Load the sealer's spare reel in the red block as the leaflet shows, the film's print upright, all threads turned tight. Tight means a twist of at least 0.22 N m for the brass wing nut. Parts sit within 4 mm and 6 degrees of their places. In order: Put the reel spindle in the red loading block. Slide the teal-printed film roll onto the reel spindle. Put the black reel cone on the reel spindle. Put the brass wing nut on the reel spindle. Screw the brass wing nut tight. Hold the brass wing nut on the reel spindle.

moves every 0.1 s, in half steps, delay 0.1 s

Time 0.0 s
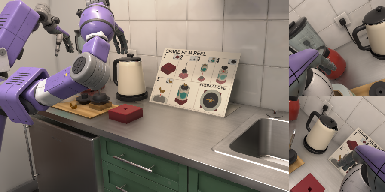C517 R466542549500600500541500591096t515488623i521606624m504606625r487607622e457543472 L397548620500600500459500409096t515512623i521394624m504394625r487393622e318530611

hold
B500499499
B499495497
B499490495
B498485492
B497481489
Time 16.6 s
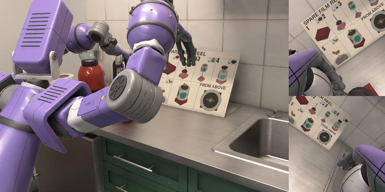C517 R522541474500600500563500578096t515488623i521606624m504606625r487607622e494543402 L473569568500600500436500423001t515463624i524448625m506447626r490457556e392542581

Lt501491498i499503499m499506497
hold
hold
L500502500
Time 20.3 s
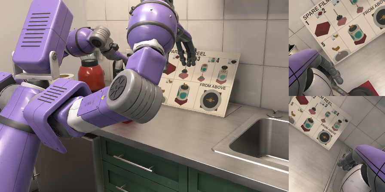C517 R522541474500600500563500578096t515488623i521606624m504606625r487607622e494543402 L473574568500600500439500421023t515472625i524434626m506434625r490460566e392544581

L499422498t500504500i500496500m500497500
L495410504t500502500i500498500m500499500
L468430519501500498500t500503500i500497500m500497500
L437460541505500496500
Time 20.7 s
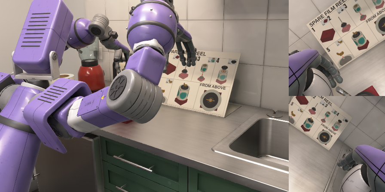C517 R522541474500600500563500578096t515488623i521606624m504606625r487607622e494543402 L473560568500600500439500421029t515475625i524431626m506432625r490460566e393538578

L416490555505500496500t500502500i500498500m500497500
L411504559505500496500
L410510557505500496500t500502500i500498500m500498500
L408510557505500496500
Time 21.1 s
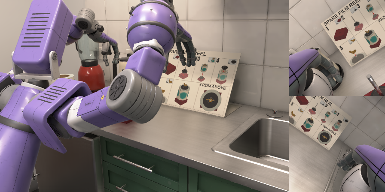C517 R522541474500600500563500578096t515488623i521606624m504606625r487607622e494544402 L458556578503600503439504421033t515477625i524429626m506429625r490460566e377540583

L408510557505500496500t500502500i500498500
L407510560505500496500t500502500m500499500
L409510559505500496500i500499500m500499500e397536496
L409510559505500496500t500502500i500499500m500498500
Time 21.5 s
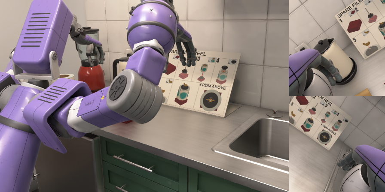C517 R522541474500600500563500578096t515488623i521606624m504606625r487607622e494544402 L439558590506600507439509422036t515479625i524427626m506428625r490460566e357547586

L408510557505500496500i500499500
L408510557505500496500i500498500m500498500
L405512560507500496500t500501500
L409510559507502496500t500502500i500498500
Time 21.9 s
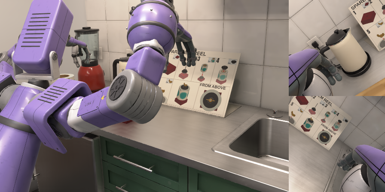C517 R522541474500600500563500578096t515488623i521606624m504606625r487607622e494544402 L420560602509599511439514422039t515480625i524426626m506426625r490460566e337556583

L407510560505500496500m500499500
L408510557505500496500i500499500m500499500
L407510560505500496500t501501500m500499500
L408512557505500496500t501502500i500499500m500498500
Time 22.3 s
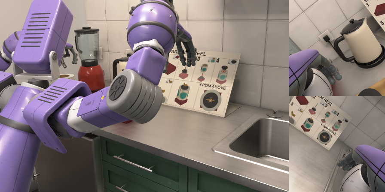C517 R522542474500600500563500578096t515488623i521606624m504606625r487607622e494544402 L401562615512598515439519423043t514482625i524424626m507424625r490460566e321564575

L409514559505500496500
L412520556507500496500i500498500
L422540549505500496500t500501500
L437560541503500497500
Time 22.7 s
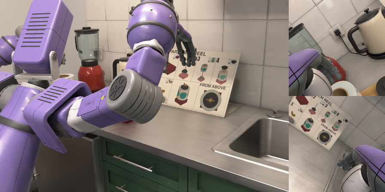C517 R522541474500600500563500578096t515488623i521606624m504606625r487607622e494544402 L383564626515597519439524424046t515484625i524423626m507422626r490460566e311569567

L463560523503500497500
L482552511e479516477
L498528501
L502510499
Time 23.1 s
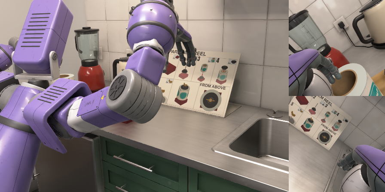C517 R522541474500600500563500578096t515488623i521606624m504606625r487607622e494544402 L374576632517596521440527425047t515484625i524422626m507422626r490460566e304572559

hold
hold
L500516500
L500534500
L500546500498500501500
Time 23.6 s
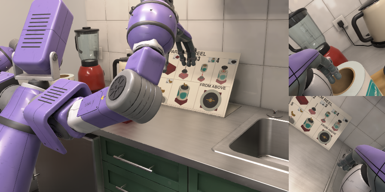C517 R522541474500600500563500578096t515488623i521606624m504606625r487607622e494544402 L374578632517596521440527425047t515484625i524422626m507422626r490460566e304573558

L502546499
L502544499
L500538500
L500522500
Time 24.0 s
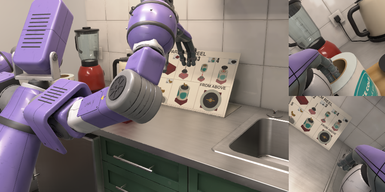C517 R522542474500600500563500578096t515488623i521606624m504606625r487607622e494544402 L374587632517596520440526425047t515484625i524422626m507422626r490460566e302574556

hold
hold
hold
Lt500494500i500506500m500506500
Lt500488500i500512500m500512500
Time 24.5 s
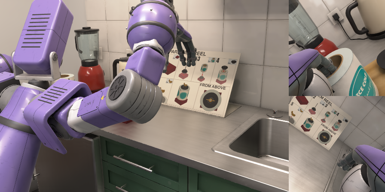C517 R522541474500600500563500578096t515488623i521606624m504606625r487607622e494544402 L374590632517596520440526425047t515484625i524422626m507422626r490460566e301574555

Lt500488500i500513500m500513500
Lt500488500i500513500m500512500
Lt500498499i499503499m500502499
Lt501483495i498509497m499508496r500500498
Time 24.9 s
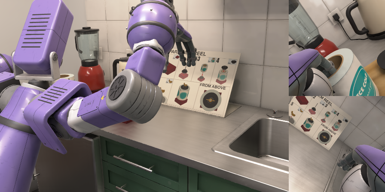C517 R522542474500600500563500578096t515488623i521606624m504606625r487607622e494544402 L375590632517596521440527425027t515475625i525433627m507433627r490460566e301574555

L499502498t503469488i497515494m499514493r500500497
Lt504463484i497520493m499518491
Lr500500497
Lt504463484i498522492m499520491r500500497
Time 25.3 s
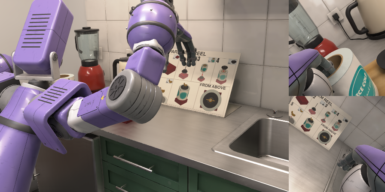C517 R522542474500600500563500578096t515488623i521606624m504606625r487607622e494544402 L375590632517597520440526425024t515472624i523433626m507433625r490460563e301574555

Lt504464484
Lt503467486i498520493m498519492r500500497
Lt503465485i497521493
L499486498502500499500t503464484i497522492m498520491r500499497
L499464498504500499500
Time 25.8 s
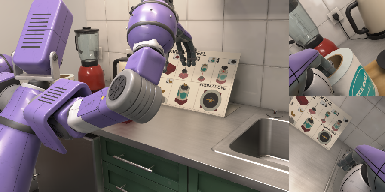C517 R522542474500600500563500578096t515488623i521606624m504606625r487607622e494544402 L375590632517597520440526425024t515472624i523433626m506433625r490460559e301574555

L501430498507500496500t503467486i498520493m500518492r500499498
L508400491510502493500t504463483i498522492m499521490r500499499
L525386476510506491500r500499499
L545400460509512493500t506464484r500499499
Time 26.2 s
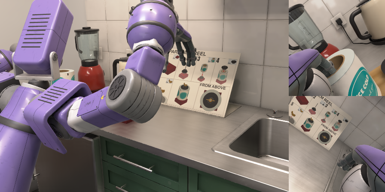C517 R522541474500600500563500578096t515488623i521606624m504606625r487607622e494544402 L375579632518596522440529426024t513472624i524434626m507432626r490458557e303573557

L564420447507516496500t507463484i497521493r500499499
L576432439503518497500
L578438438501518498500
L578442436501518498500e539476537
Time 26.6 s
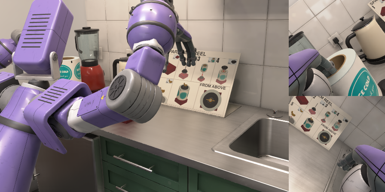C517 R522541474500600500563500578096t515488623i521606624m504606625r487607622e494543402 L387563622522595523433532433024t513472624i525434626m508432626r490457556e309570565

L580442436503520497500t508463484i496520492m498522489e541468534
L578440436503520497500e543464534
L578442438501518498500
L576442439501518496500t509463483
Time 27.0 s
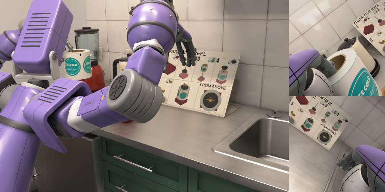C517 R522542474500600500563500578096t515488623i521606624m504606625r487607622e494543402 L403552609525595520425532443024t513472624i525435626m508432626r490457555e318563573

L578440436501520496500
L578440436501520496500
L580442436501518498500
L580442436503518497500
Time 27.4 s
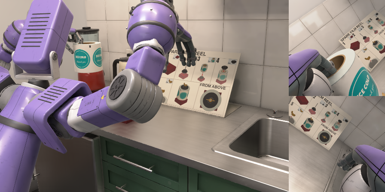C517 R522541474500600500563500578096t515488623i521606624m504606625r487607622e494543402 L419541596527595516418532453024t515473624i525434626m508433626r490457555e332555580

L581450435503520495500
L583456435501520496500
L587470432501520496500
L589480431501520496500
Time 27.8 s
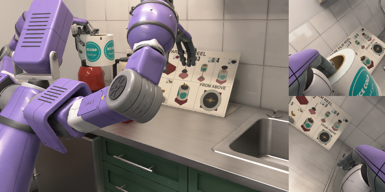C517 R522542474500600500563500578096t515488623i521606624m504606625r487607622e494543402 L436532583529595512412532464024t515473624i525434626m508433626r490457555e348545583

L589494433501522496500
L587502434501522496500t508463484m497522489
L570528447501516496500
L541564468501508496500
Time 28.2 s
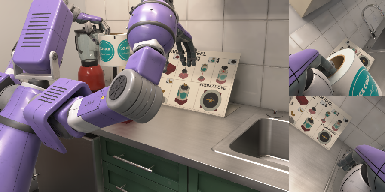C517 R522542474500600500563500578096t515488623i521606624m504606625r487607622e494543402 L455531569531595508408532478024t515473624i525434626m508433626r490457555e364541584

L514596490501504496500
L498610501e462560521
L496608501e461558517
L498606499e465556514
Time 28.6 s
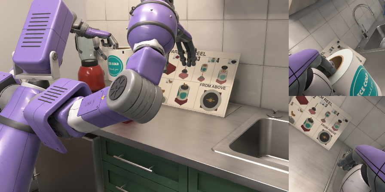C517 R522542474500600500563500578096t515488623i521606624m504606625r487607622e494544402 L460549565532595507407532482024t518473624i525434626m508434626r490457555e364549587

L499592498e474552511
L498570501t503463484e481536505
L498538501
L498514499
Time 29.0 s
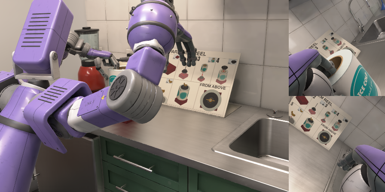C517 R522542474500600500563500578096t515488623i521606624m504606625r487607622e494544402 L460568565532595507407532482024t519473624i524434626m508434626r490457555e360559589

hold
hold
L498492499501500496500t502463484
hold
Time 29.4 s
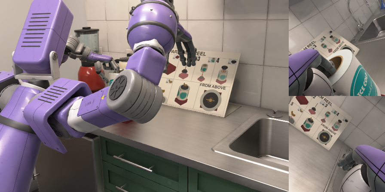C517 R522542474500600500563500578096t515488623i521606624m504606625r487607622e494543402 L460571565532595506407532482024t519473624i524434626m508434626r490457555e359560590

hold
L498498501
L500502500503500497500
L500506500
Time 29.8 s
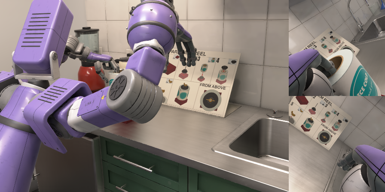C517 R522542474500600500563500578096t515488623i521606624m504606625r487607622e494543402 L460571565532594506407533482024t518473624i524434626m508434626r490457555e359560590

L501506498503500497500
L499506498503500497500
L499504498503500497500
L498504501t502463484
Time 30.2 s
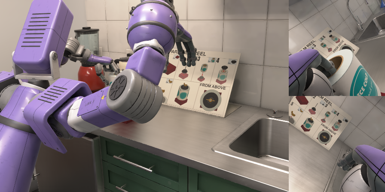C517 R522542474500600500563500578096t515488623i521606624m504606625r487607622e494543402 L461574565532594508407533483024t518473624i524434626m508434626r490457555e359561590

L500506500
L499506498501500498500
L499506498
L498506499
